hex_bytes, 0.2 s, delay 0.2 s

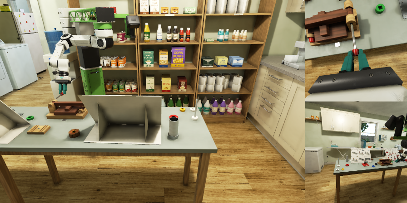R -687 492 1215, -1 85 -52, -100 0 2, 19. Base. Camera 601, 0 43 90, 100 1 0

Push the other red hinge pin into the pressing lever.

7FB7FB804800800800FFF800800800
